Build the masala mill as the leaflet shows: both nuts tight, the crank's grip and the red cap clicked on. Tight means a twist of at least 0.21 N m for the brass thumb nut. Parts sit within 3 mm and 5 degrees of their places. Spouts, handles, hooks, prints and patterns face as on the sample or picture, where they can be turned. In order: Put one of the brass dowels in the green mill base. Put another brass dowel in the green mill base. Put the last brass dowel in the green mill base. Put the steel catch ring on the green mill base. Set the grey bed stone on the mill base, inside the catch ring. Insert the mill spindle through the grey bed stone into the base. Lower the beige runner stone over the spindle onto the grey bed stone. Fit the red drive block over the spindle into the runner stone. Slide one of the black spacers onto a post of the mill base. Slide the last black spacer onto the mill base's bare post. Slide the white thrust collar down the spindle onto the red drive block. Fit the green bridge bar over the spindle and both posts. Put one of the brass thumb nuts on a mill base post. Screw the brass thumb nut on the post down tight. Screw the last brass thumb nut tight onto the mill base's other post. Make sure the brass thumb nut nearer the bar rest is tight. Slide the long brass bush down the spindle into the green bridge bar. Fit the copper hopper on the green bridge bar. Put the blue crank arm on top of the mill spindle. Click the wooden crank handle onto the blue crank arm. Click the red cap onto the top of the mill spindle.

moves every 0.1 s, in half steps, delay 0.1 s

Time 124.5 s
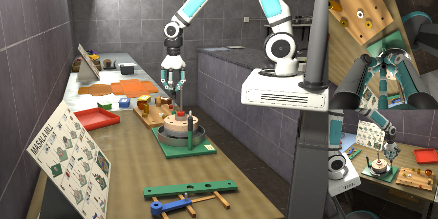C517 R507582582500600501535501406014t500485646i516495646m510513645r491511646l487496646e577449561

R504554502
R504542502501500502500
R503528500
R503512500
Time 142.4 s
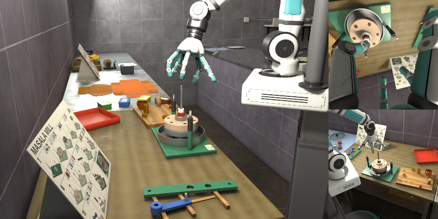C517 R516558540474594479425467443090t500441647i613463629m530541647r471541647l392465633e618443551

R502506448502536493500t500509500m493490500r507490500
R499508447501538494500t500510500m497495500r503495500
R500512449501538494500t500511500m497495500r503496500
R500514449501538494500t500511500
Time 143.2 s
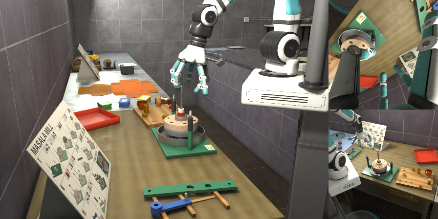C517 R516563516476597497403476491058t500459646i612464630m521528646r479528646l390464632e606442549

R500522449498538494500t500504500i501500499m501501500r499501500
R500522449498538494500t500503499i499500501m499498499r501498499l500500501
R500522449498538494500t500502500i501499499m501500500r500501500l499500499
R499524450498536494500
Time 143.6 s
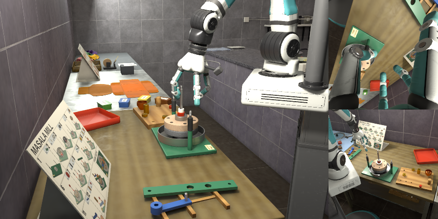C517 R516568505480598503404479519055t500463646i611464631m520528646r479528646l387464629e596443543

R500528449498536494500
R500528449496536495500l498499498
R499528450495538494500l498499498
R499530450495538494500
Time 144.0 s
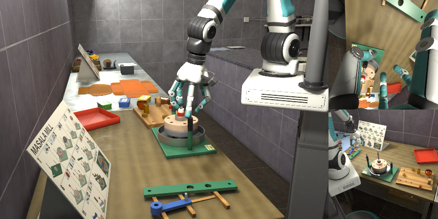C517 R516574494486599507412484545056t500464646i613463629m521529647r479529647l391465633e586447534

R500532449496536495500l496499496
R500534449496536495500
R500536449495536497500
R499538450495536497500l498499498
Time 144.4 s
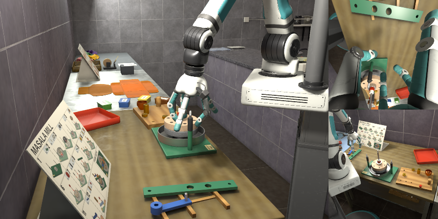C517 R516582482492599508427489568056t500464646i613463629m521529647r479529647l390465632e578452525

R499540450495536497500
R499542450495536497500l498499497
R502546450493538498500l496499496
R502550450493538498500
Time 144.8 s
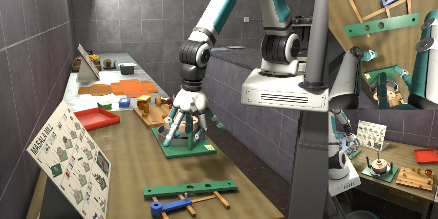C517 R516591471497600506449493586056t500464646i613463629m521529647r479529647l391465633e571459516

R500556449493536498500l498499498
R499562450493534498500l498499498
R500570454493532498500
R500572462494530499500l496499496
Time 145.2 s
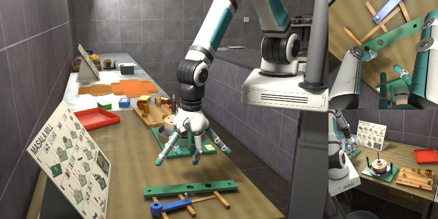C517 R516605459500600503474498596056t500464646i613463629m521529647r479529647l391465633e564469506

R501560476496520501500
R504542489496508501500
R503522498l498499498
R501512502498502501500
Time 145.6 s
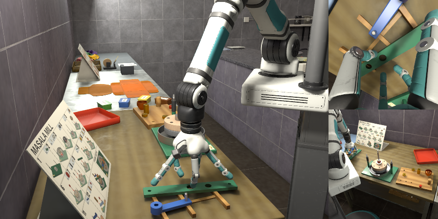C517 R516617454501600500486500599056t500464646i613463629m521529647r479529647l390465632e561475501

hold
R501500502500500500500l496499496
hold
hold
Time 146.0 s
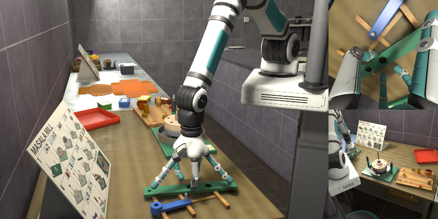C517 R515618454500600500487500599056t500464646i613463629m521529647r479529647l390464632e560476501

R501504502l497499497
R501510502
R501516502
R501516502
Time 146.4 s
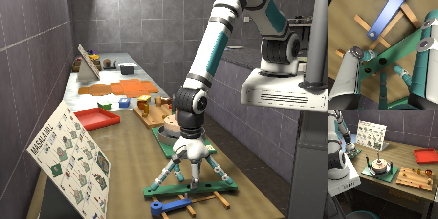C517 R515620454500600500487500599056t500464646i613463629m521529647r479529647l390464632e560477500

R501512502
R501506502
R501502502
hold
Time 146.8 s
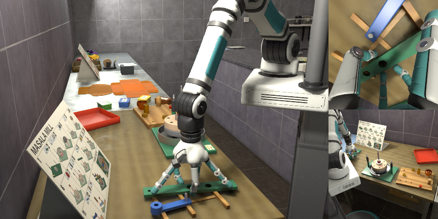C517 R515622454500600500487500599056t500464646i613463629m521529647r479529647l390464632e559479499

hold
R501502502t500503500m498498500r502497500
R501506502t500507500m496495500r504494500
R501506502t500510500m494492500r506492500
Rt500511500m493491500r507491500
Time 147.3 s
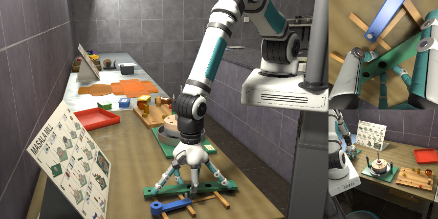C517 R515624454500600500487500599045t500470647i613463629m518525647r482525647l390464632e558480499

Rt500501500m496495500r503495500
Rt500509495i498501502m495493496r505492496l499499499
Rt500520488i496502504m491486490r509485490l501500501
Rt500528483i493503506m488482487r513481486l504501504
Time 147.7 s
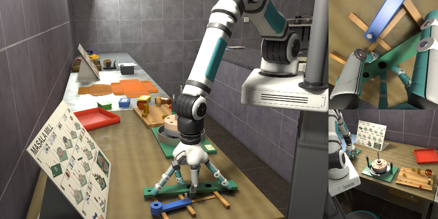C517 R515624454500600500487500599039t500471646i612464630m515522646r485522647l390464632e558480499

R503496500501500502500i493502506l507502505
Rt500527485i494502505m489480489r511480488l507502506
Ri494502505r510479488l506502505
Ri494502505l506502504
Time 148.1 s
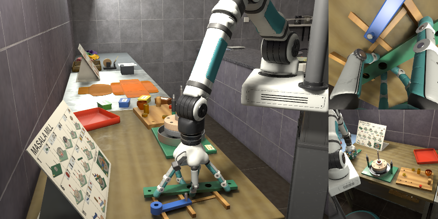C517 R515624454500600500487500599038t500473646i604466637m514523646r486523646l397466638e559480499

hold
Rm490479488l501501501
hold
Rm491479488r509478488l496499497
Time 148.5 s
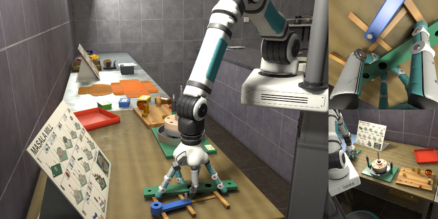C517 R515624454500600500487500599038t500472646i600468640m514522646r486523646l403468642e559480499

R501496502
hold
R501494502l503501501
Rm492479488r508478488l504501503
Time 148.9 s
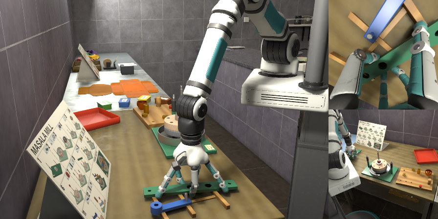C517 R515624454500600500487500599038t500472646i600468640m515522646r486522646l402468641e559480499

R501494502l505502503
hold
Rm492479489r508478488l500500499
Rl501500500
R500486503l502501501
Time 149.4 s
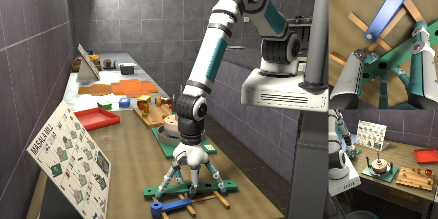C517 R515624454500600500487500599038t500472646i600468640m515522646r485522646l406469643e559480499

R501468504500498500500m493478489r507477488l504502502
R502444516500492500500
R503418533500484500500
R503406549500478500500l503501501
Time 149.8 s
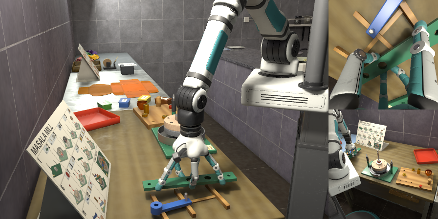C517 R515614458500600500481500598038t500472646i600467640m515521646r485522646l408470644e562472504

R500404561500472500500
R500410571500466500500
R501414576502464499500
R502420577502462499500
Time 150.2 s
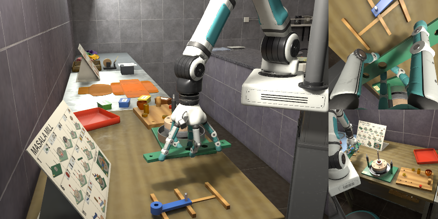C517 R515595472500600500458500591038t500472646i600467640m515521646r485522646l410470644e570458518

R501426578500462500500t500528484r506477488
R502432580500462500500
R502436580502462499500
R501440578502462499500m494478489r505477489
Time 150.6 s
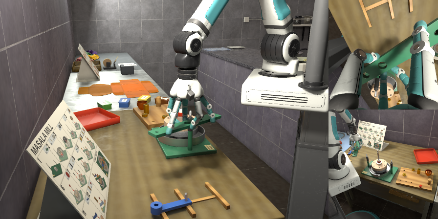C517 R515581489500600500433500575038t500472646i600467640m515521646r485522646l410470644e579450531

R501442578500462500500
R501444578500462500500
R501446578503462500500
R501450578503462500500
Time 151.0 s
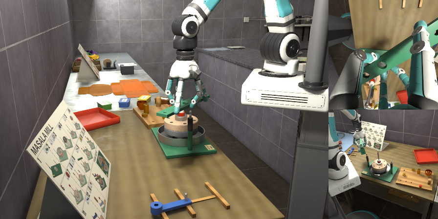C517 R514570506500600500415500553038t500472646i600467640m515521646r485522646l410470644e588445541

R501452578500462500500
R502454580500462500500
R501456578502462499500
R501460578502462499500m495478489r504476488
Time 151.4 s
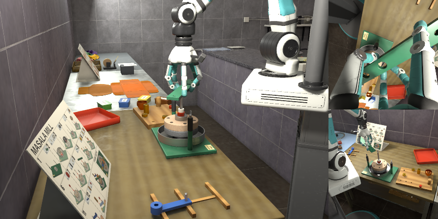C517 R514560523500600500403500526038t500472646i600467640m515521646r485522646l410470644e597443547

R501464578500462500500
R502470580501462502500
R503478579503462500500
R501492576502464499500
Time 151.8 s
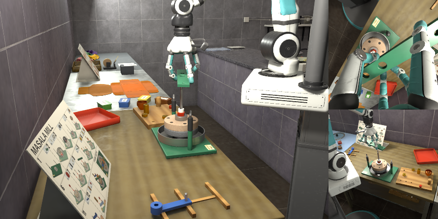C517 R513555540500600500400500498038t500472646i600467640m515521646r485522646l410470644e602442550

R500508571500466500500
R500522556500474500500m496479490r503477489
R502530532501484502500
R501526514
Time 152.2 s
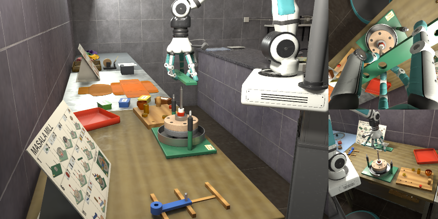C517 R513560552500600499402500478038t500472646i600467640m515521646r485522646l410470644e599443551

R502514506
R504502502
hold
hold
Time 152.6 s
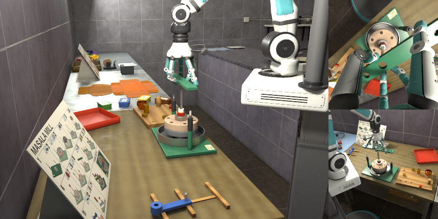C517 R513563552499600500402499478038t500472646i600467640m515521646r485522646l410470644e598443551

hold
hold
R503496500
Rm497478490r502476489
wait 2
R504504502500500497500
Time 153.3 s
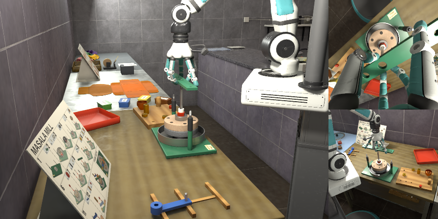C517 R513563552499600500402499478038t500472646i600467640m516521646r485522646l410470644e598443551

R506516501
R504526502
R504532502
R504546502
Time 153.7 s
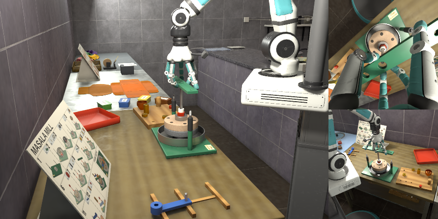C517 R513568552501600500402501478038t500472646i600467640m516521646r485522646l410470644e593444551

R503556500
R503548500m498479490r501476489
R503530500
R504514502
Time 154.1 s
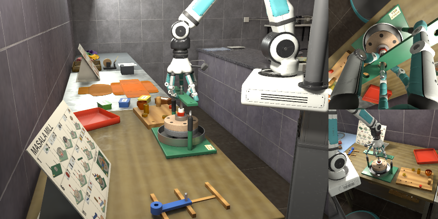C517 R513579552501600500402501478038t500472646i600467640m516521646r484521646l410470644e585445551

R504506502
hold
hold
hold
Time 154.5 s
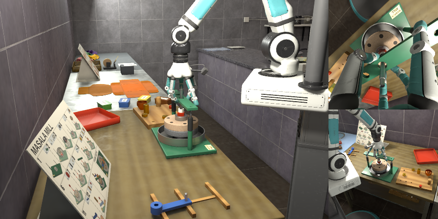C517 R513582552501600500402501478038t500472646i600467640m516521646r484521646l410470644e584446551

R501498502499502498500
R501502502
R501508502
R503510500
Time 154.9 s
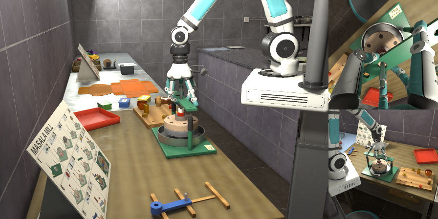C517 R513583553502600500402501479038t500472646i600467640m516521646r484521646l410470644e582446551

R503506500m499479491r500476490
hold
hold
hold
R504506502
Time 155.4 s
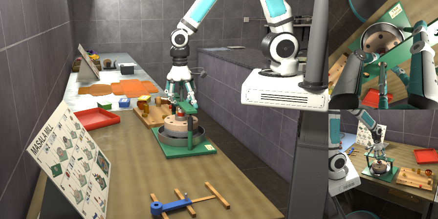C517 R513585552501600500402501479038t500472646i600467640m516521646r484522646l410470644e581447551

R504518502
R503522500
R503518500
R503508500
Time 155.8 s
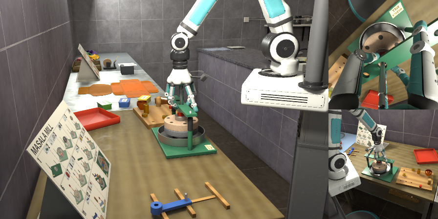C517 R513589552502600500402502479038t500472646i600467640m516521646r484522646l410470644e577448551

hold
R504498502
hold
R503500500t500522488m496485493r503482492
Rt500508497m500494498r500494498l500501500
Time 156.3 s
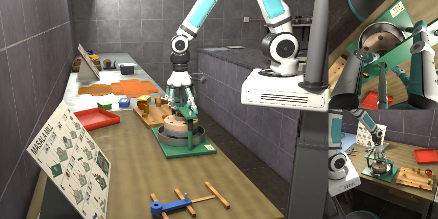C517 R513590552501600500402501479039t500471646i600467640m516522646r484522646l410469644e576448551

R503498500t500499500m501500500r499500500l501500500
Rm501500500r499500500l501500500
Rm501500500r499500500l500501500
Rt500500499m501500500r499500500l500501500
Rt500498500m503502500r497502500
Rt500494500i503499498m506506500r494506500l495499498
R502494503t500493500i507498494m506507500r494507500l488497494
R502484503t500496500m503505500r496505500l480495488
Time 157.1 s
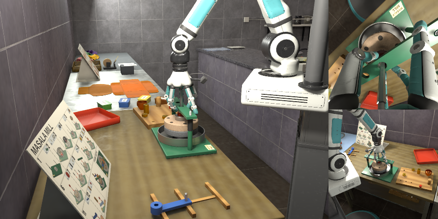C517 R513590552502600500402501479051t500466646i601467639m520526646r481526647l408469643e577448551

R503476500t500499500i504499497m501502500r499502500l486497491
R503474500t500501500i510497491l489497491
R503476500r501499500
R501484502i507498493
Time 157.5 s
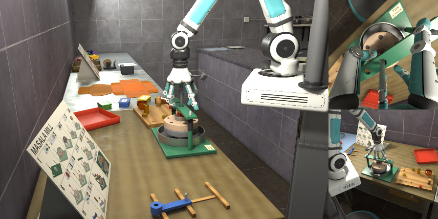C517 R514586552502600500402501479058t500463646i606465635m522530646r478530647l391465632e581447551

Ri507498494l497499498
hold
Ri504499496
Rr500501500
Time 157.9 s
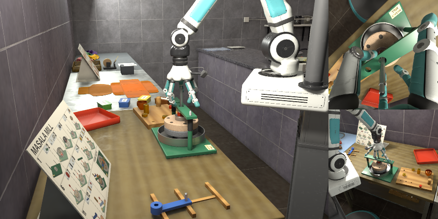C517 R513585552501600500402501479057t500464646i611464631m522530646r479529647l387463629e581447551

Rt500493503i498501502m504506503r495506503l504501504
Rt500477505i491503507m514520505r485520505l512504510
Rt500459503i482506512m525534503r475534503l521507515
Rt500459498i479507512m526536497r474537497l523508514
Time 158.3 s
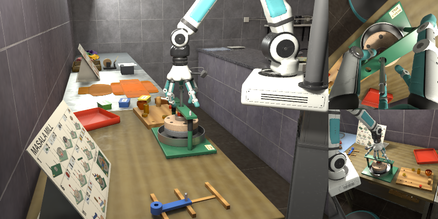C517 R513585552502600500402501479085t500449651i604466637m530541651r470540651l394465635e581447551

Rt500467495i485504507m519526495r481526495l517506509
Rt500484496i493502502
Rt500493498
hold
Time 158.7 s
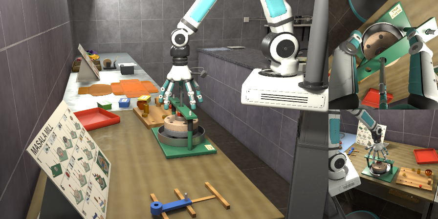C517 R513585552502600500402501479158t500411647i585472647m552572647r448572647l413472646e581447551

hold
R503482500t500505500i498501500m499499500r501499500l502500500
R503462500t500508500i495502500m497496500r503496500l506502500
R502436503t500511500i492503500m495493500r505494500l508502500
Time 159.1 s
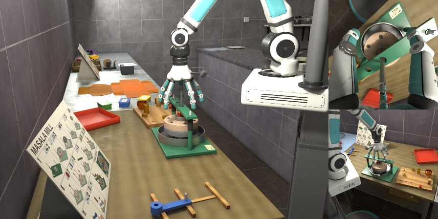C517 R513582552502600500402501479158t500413647i584473647m552572647r448572647l415473647e584446551

R502418506t500510500i491503500m494492500r506492500l510503500
R498416517500492500500t500508500i490503500m494492500r506492500l510503500
R495426532500484500500t500506500i490503500m494492500r506492500l510503500
R489448554500476500500t500504499i490503499m494492499r506492499l510503499
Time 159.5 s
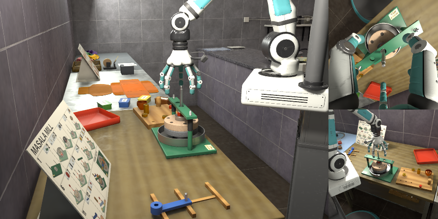C517 R513566555501600500403501475136t500425647i573476647m545562647r455562647l427476647e595443552

R486468570500468500500t500504500i490503500m494492500r506492500l511504500
R481488576500464500500t500506500i490503500m494492500r506492500l511504500
R481500576501464502500t500507500i490503500m494491500r506491500l511504500
R482508578501464502500t500508500i489504500m493491500r506491500l511504500
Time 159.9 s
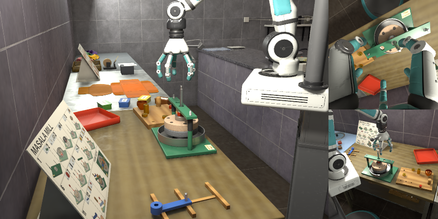C517 R509560569501600499412501452116t500431647i561480647m538552647r462552647l440481647e593444554

R484514576501464502500t500508500i489504500m493491500r506491500l511503500
R484520576501464502500t500508500i489504500m493491500r507491500l511503500
R484526576501464502500t500508500i489503500m493491500r507491500l511504500
R484532576501464502500t500508500i489503500m493490500r507490500l511504500
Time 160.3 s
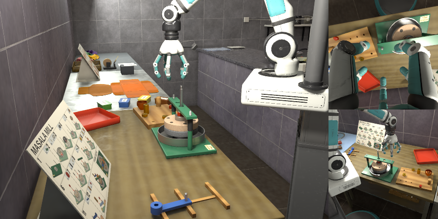C517 R504564586500600500428500430092t500441647i548485647m530542647r469542647l453484647e584446560

R482540575501464502500t500509500i489504500m493490500r507490500l511504500
R482550575501464502500t500511500i489504500m493490500r507490500l510503500
R484562571500466500500t500511500i495502500m497495500r504495500l505501500
R489578557500474500500t500511500i496501500m497496500r503496500l504501500
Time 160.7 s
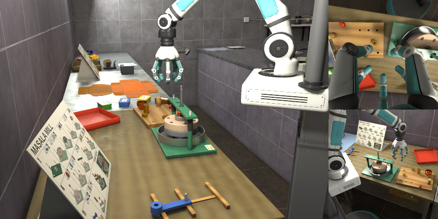C517 R500574602500600499450499414066t500453647i536489647m522531647r478531647l465489647e572452569

R494590541501482502500t500511500
R498598520501490502500t500506498i489504496m493490496r507490496l511504496
R502602506t500501500i499500500m500499500r501499500l501500500
R502596499t500502500m501501500
